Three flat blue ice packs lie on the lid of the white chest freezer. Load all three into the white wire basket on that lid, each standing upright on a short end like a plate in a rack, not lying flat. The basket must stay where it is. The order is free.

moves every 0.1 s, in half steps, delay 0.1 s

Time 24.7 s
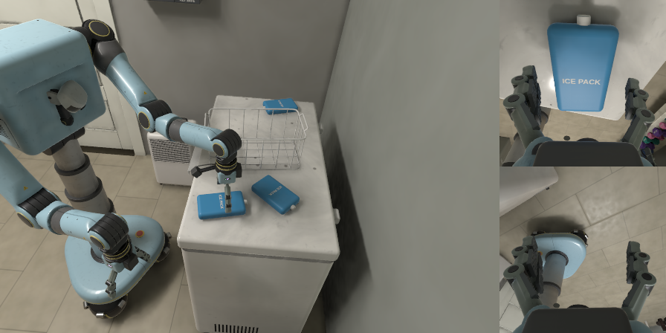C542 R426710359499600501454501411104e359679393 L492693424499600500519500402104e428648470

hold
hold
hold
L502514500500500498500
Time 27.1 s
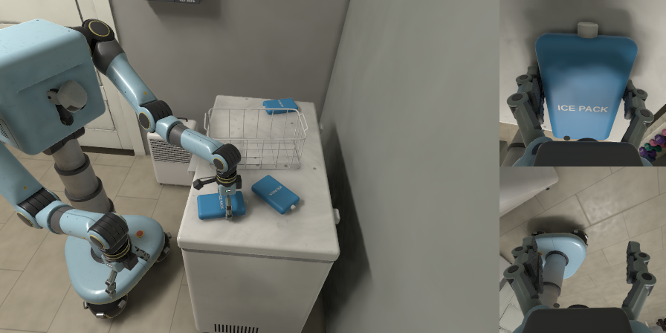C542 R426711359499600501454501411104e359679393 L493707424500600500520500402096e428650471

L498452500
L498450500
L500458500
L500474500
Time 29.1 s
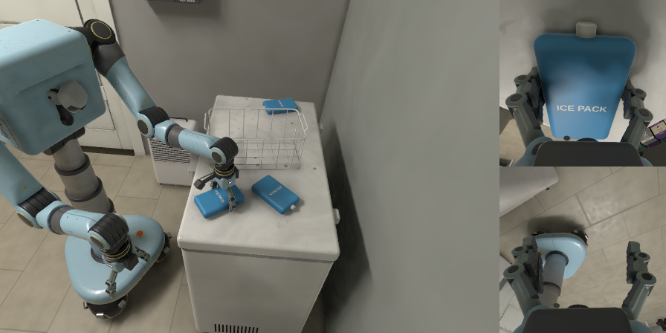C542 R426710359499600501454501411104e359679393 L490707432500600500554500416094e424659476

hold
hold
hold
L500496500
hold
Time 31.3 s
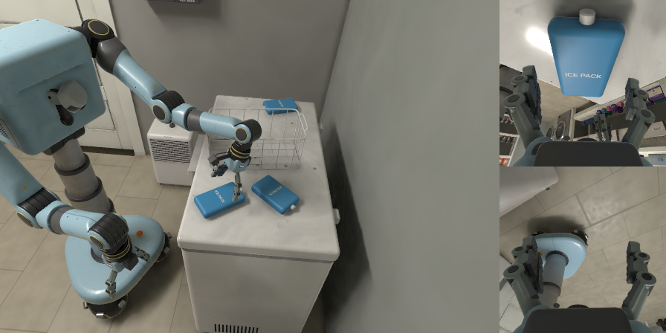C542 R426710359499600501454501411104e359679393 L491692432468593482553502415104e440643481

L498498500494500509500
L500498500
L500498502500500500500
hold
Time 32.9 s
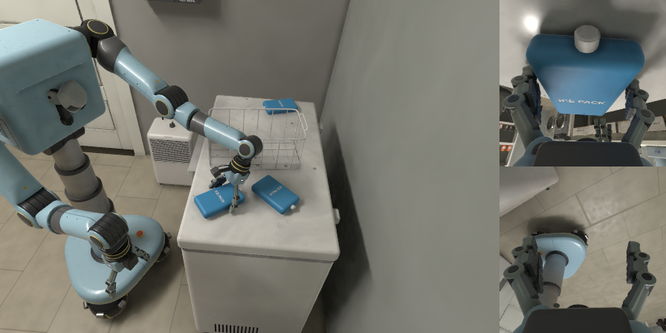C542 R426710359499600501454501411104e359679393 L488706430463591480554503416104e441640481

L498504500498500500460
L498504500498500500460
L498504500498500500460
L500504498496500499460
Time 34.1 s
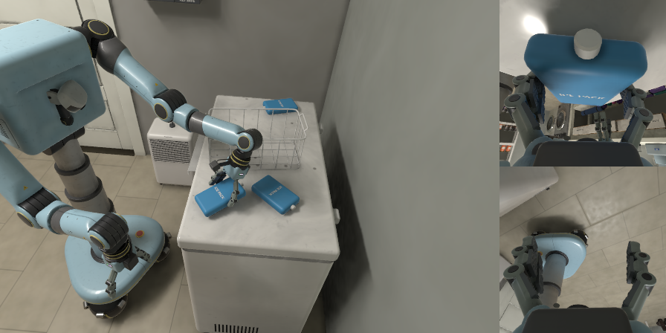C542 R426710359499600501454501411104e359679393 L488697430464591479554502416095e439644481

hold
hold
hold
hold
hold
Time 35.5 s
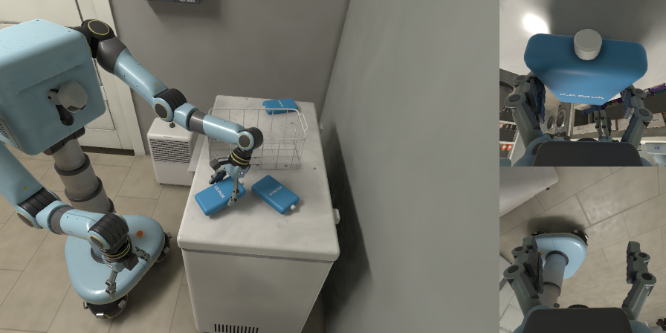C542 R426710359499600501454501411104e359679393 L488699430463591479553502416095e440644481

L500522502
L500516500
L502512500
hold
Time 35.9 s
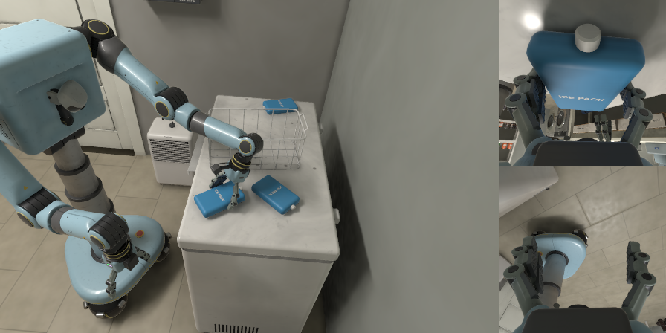C542 R426710359499600501454501411104e359679393 L488704431462590479554502416094e441642481

L502500500
hold
hold
L500506498500500498510
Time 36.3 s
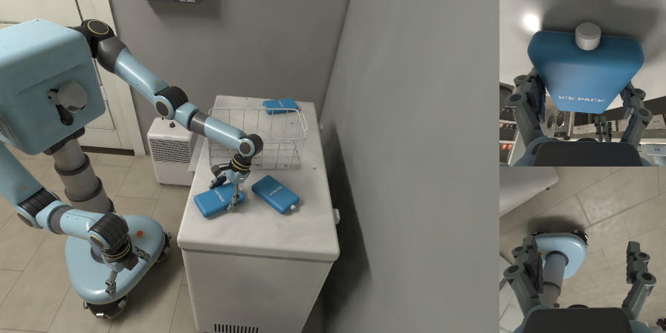C542 R426710359499600501454501411104e359679393 L488704431462590479554503416094e441642481

hold
L502494500
L504478503
L505460505
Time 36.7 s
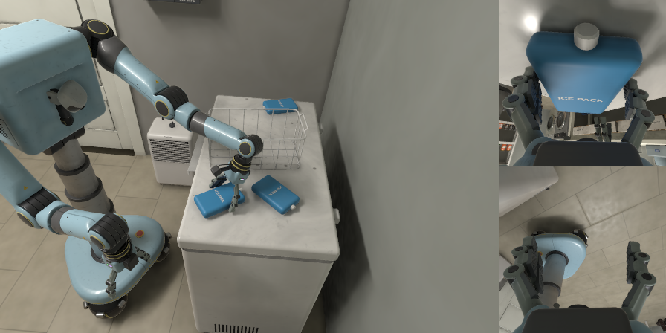C542 R426710359499600501454501411104e359679393 L489702431463590479554502416103e441642481

L505450505
L499444504498500502500
L487448502497500504500
L484468497497500506500
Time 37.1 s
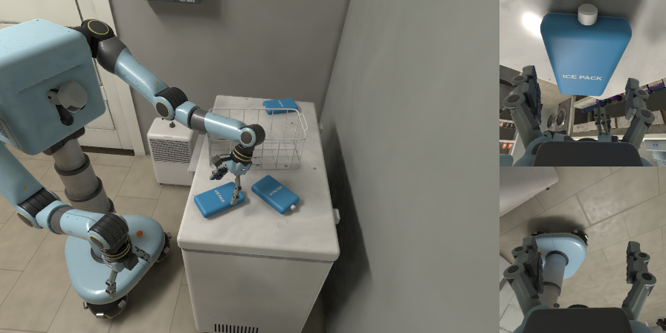C542 R426710359499600501454501411104e359679393 L488693431463590478554502416104e440644482

L489490492497500507500
L495500493
L498500498499500504500
hold
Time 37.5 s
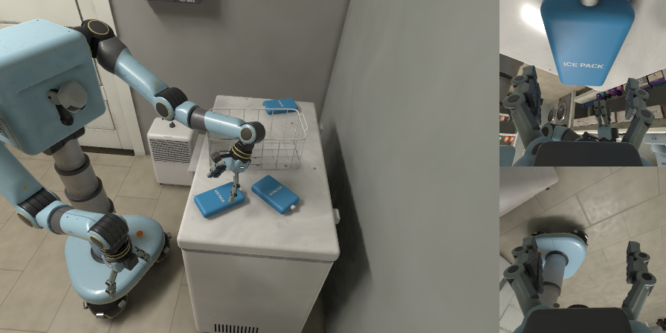C542 R426710359499600501454501411104e359679393 L487692430459588477554503416104e440643482

hold
L498514500
L496528497498502498500
L493540497
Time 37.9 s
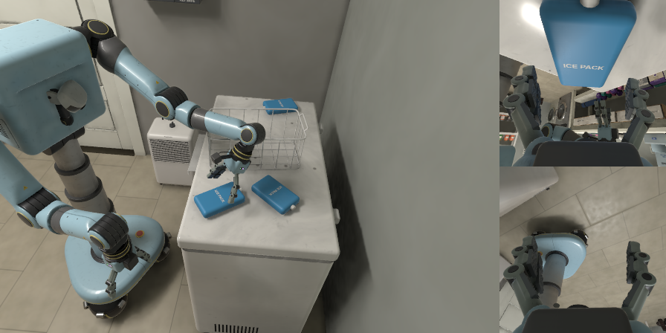C542 R426710359499600501454501411104e359679393 L487694430459588477553502415104e440643482

L491544494
L489544494
L491536494500500500500
L493526497
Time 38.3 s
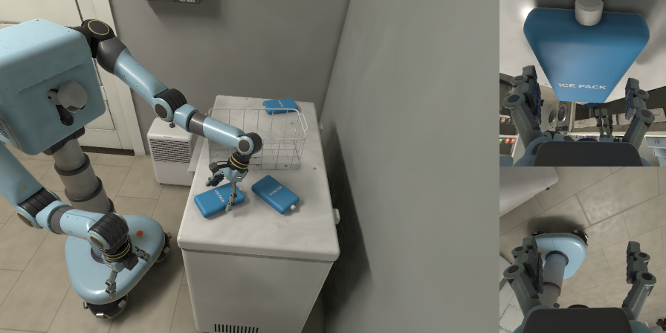C542 R426710359499600501454501411104e359679393 L485703429459588476553502415104e439644481

L496516499
L498510500
hold
hold
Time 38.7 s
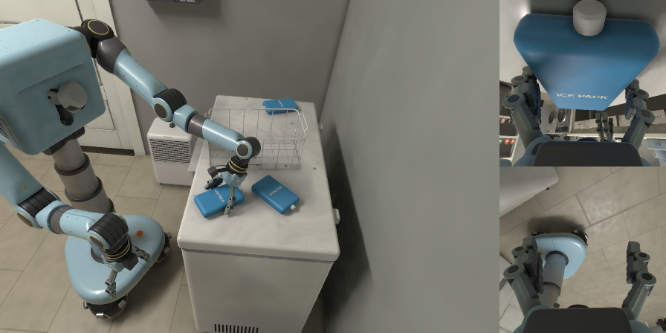C542 R426710359499600501454501411104e359679393 L485705429459588477553502415104e439644481

L498504500500500500460
L498504500500500500460
L500502500498500500460
L500504498496500499490
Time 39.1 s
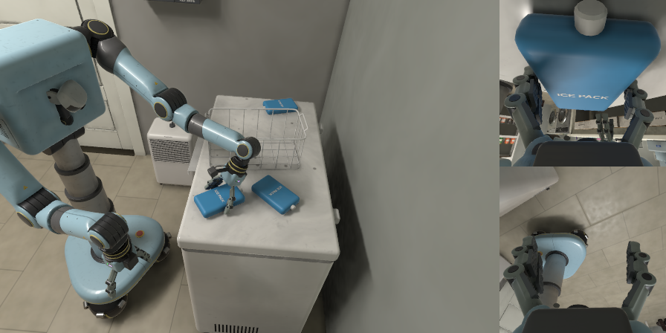C542 R426710359499600501454501411104e359679393 L484705429459588478553503415100e440643481

L501502496496500499490
L501494496496500499490
L501482494
L500464498498500498500
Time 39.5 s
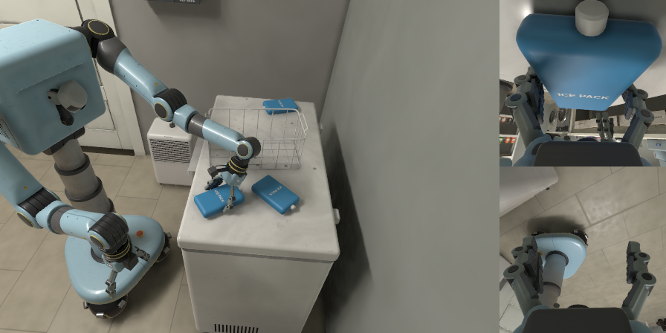C542 R426711359499600501454501411104e359679393 L484704428459588477553502415096e439645481

L500450500
L500452502
L500460502
L502474502
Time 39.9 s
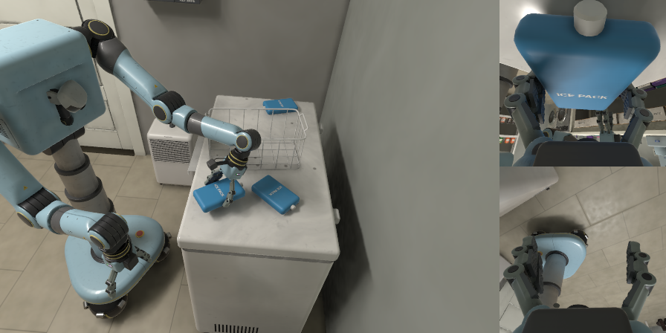C542 R426710359499600501454501411104e359679393 L484696428460588477553502415095e438646481

hold
hold
hold
R498500500
L498492500
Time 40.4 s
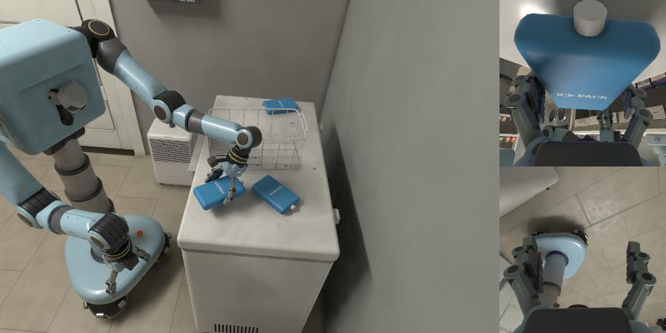C542 R426711359499600501454501411104e359679393 L485695429459588477553502415095e438646481

Re498490502 L498484500e500486500
Re495482503 L500478500e500476500
Re493478503 L500472500e502468500
R498504502e493478505 L500472502e500468500
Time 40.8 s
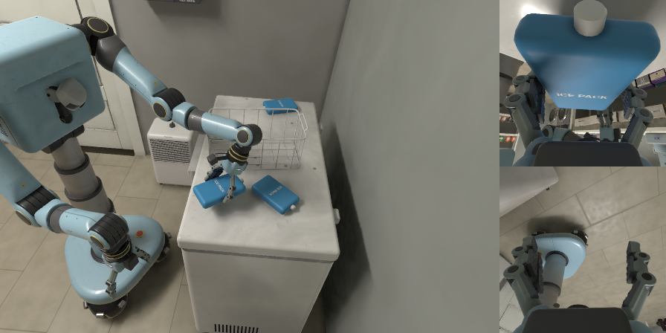C542 R426711359499600501454501411104e358676393 L485691428459588477553502415095e438642481

Re493472505 L500466500e500464500
Re493468505 L500462502e500458500
Re493464505 L498458502e500454500
Re493460505 L498454502e500452500
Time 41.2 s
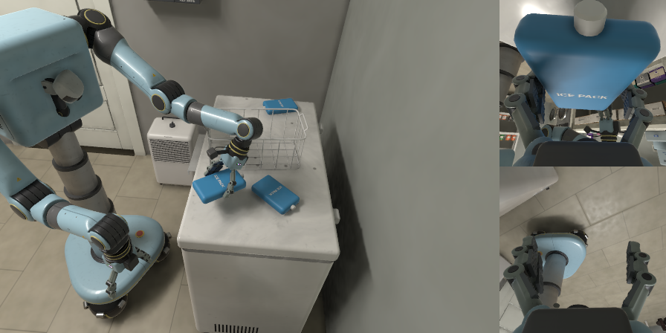C542 R426711359499600501454501411104e357670394 L485683429459588477553502415095e438634481

Re493460505 L500452500e500450500
Re493460503 L500452500e502450500
Re493460503 L500452502e502452500
Re495458503 L500450502e500452500
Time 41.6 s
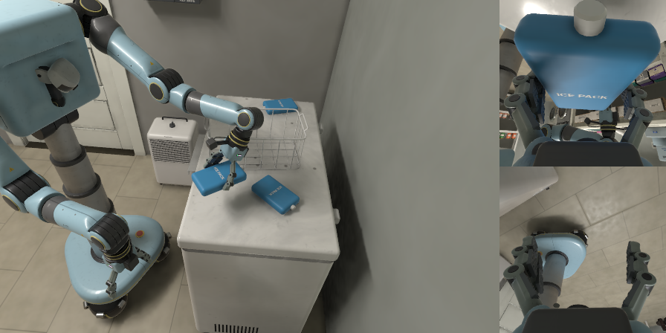C542 R426711359499600501454501411104e356661395 L485674429459588477553502415095e438623481

Re496458501 L500452502e500452500
R498496500e498458502 L498454500e500452500
Re498456500 L498456500e500452500
Re500456500 L500458500e502452500
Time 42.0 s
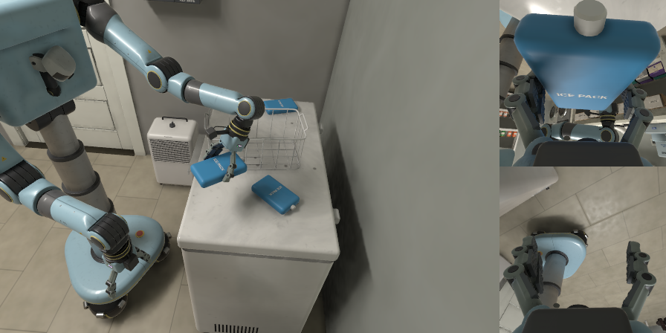C542 R426711359499600501454501411104e355652395 L485666428459588477553502415095e438614481

Re500462500 L500462502e502456500
Re502468500 L500466502e502466500
Re502474500 L498472502e500472500
L498476500e500478500
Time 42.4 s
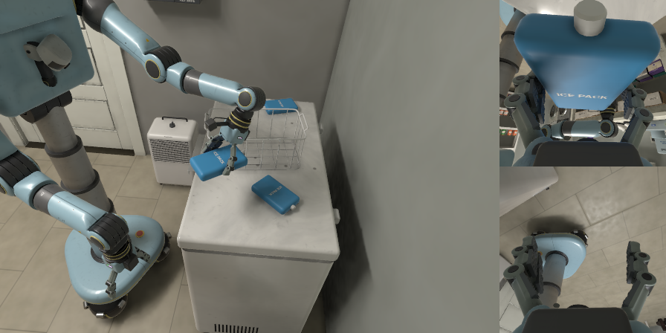C542 R426711359499600501454501411104e356645395 L485659429459588477553502415095e438606481

R500496500 L498482500e500484500
L500486500e500490500
Le502494500
L500494502
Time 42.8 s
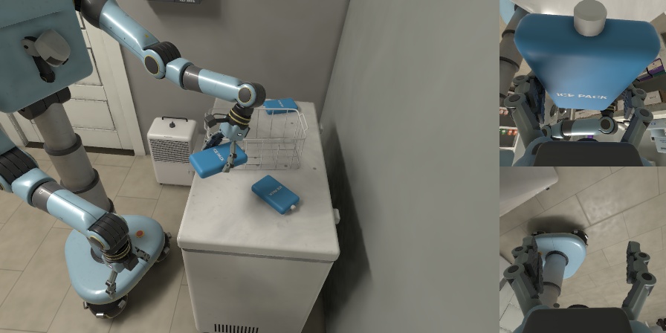C542 R426711359499600501454501411104e356642394 L485657428459588477553502415095e438604481

hold
hold
hold
L507492505501500496500
L518490514500500492500
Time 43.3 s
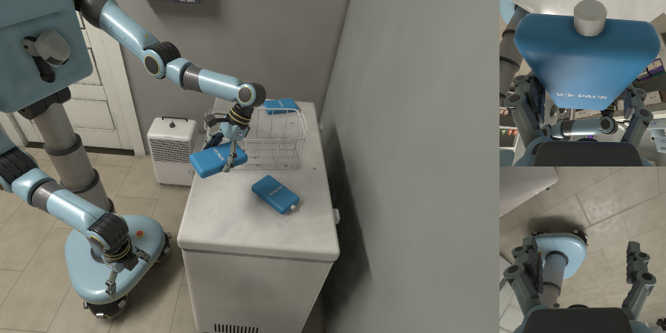C542 R426711359499600501454501411104e356643394 L485657429459588477553502415095e438604481

L532488522501500484500
L547488531503500476500
L564484539504500468500
L576484549505502464500
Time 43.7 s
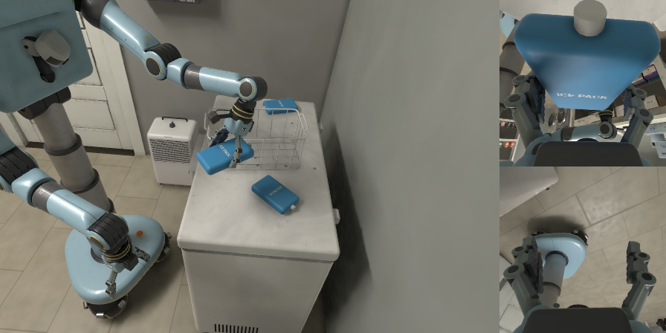C542 R426711359499600501454501411104e356643394 L493656434472593478552496415095e438607484

L582480552505502462500
L581478554506502460500
L579476556506502458500
L577476557508502459500
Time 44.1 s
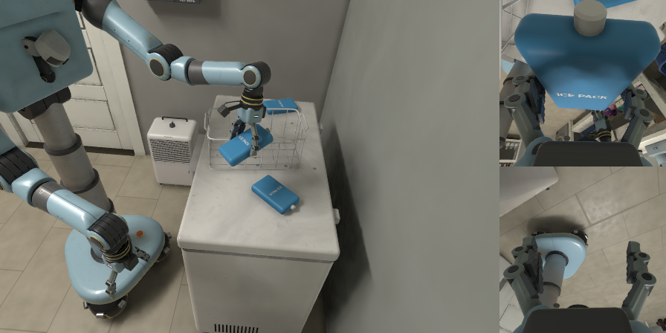C542 R426711359499600501454501411104e356643394 L510652445498598482548486414095e439610489

L574474559509502461500
L572472559509502461500
L568470560509504461500
L564472561511504461500
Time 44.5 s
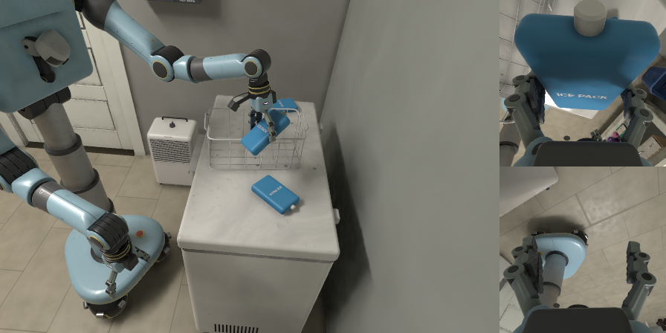C542 R426711359499600501454501411104e356643394 L525648457525596489542479412095e440614495

L561476565513504462500
L557480566515506462500
L552484567515506462500
L548488566517506463500
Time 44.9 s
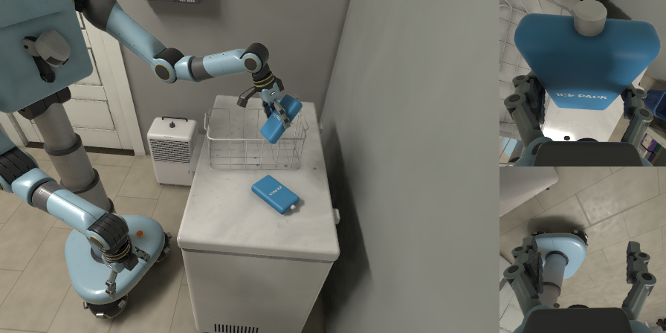C542 R426711359499600501454501411104e356643394 L537644470549587496532478408095e438619502

L542494567517506463500
L538500566519508465500
L534508568521508465500
L530512567521508465500
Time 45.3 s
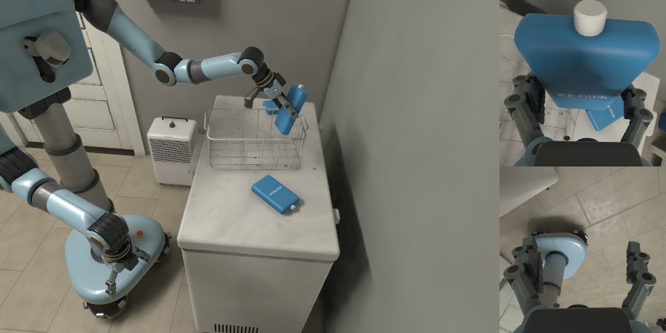C542 R426711359499600501454501411104e356643394 L546644484569572504522484404095e435626510

L523524561521510467500
L520532555522512470500
L512546543519510475500
L507554528514508480500
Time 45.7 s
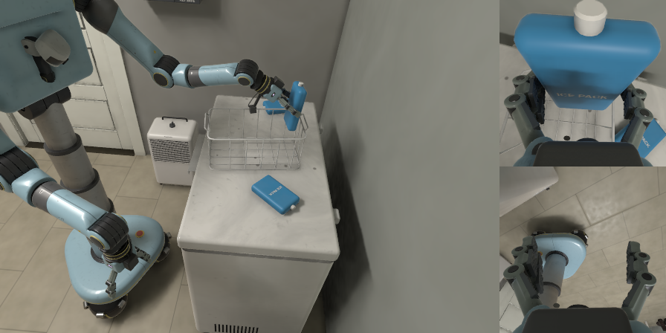C542 R426711359499600501454501411104e356643394 L552650496584554508512496401095e429633518

L501548515508506489500
L499536506
L498518502500500498500
hold
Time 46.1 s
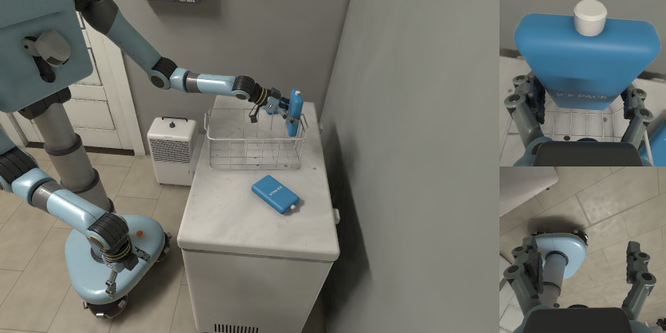C542 R426711359499600501454501411104e356643394 L553660499587548507509500400095e427635520

hold
hold
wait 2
L498494500
hold
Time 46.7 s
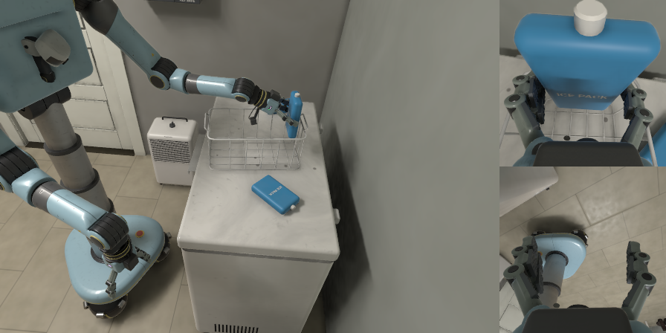C542 R426711359499600501454501411104e356643394 L553660499587548507509500400095e427635520

hold
hold
L496514501
L496536501
L496562501
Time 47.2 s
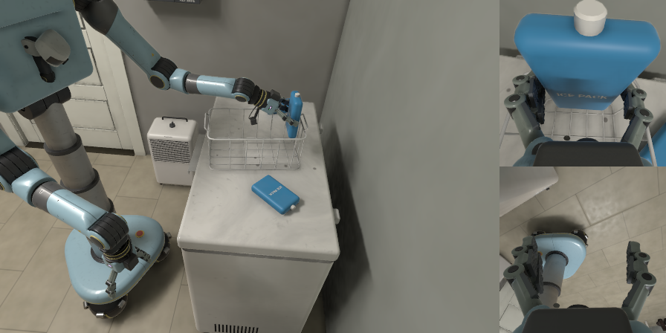C542 R426711359499600501454501411104e356643394 L552662499587548507509500400095e426635519

L496574499
L496578499
L496574499
L496562499
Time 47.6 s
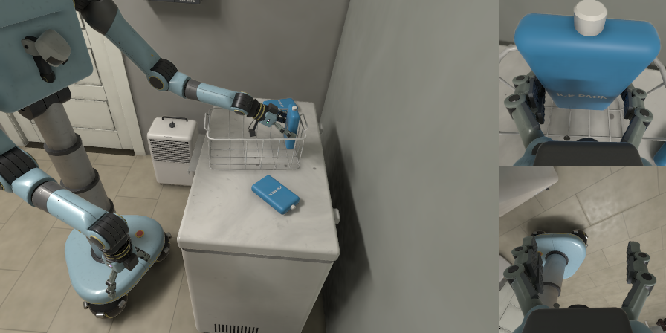C542 R426711359499600501454501411104e356643394 L552678499588548507509500400095e427634516

L496548499
L498528498502500500500
L498514498
hold
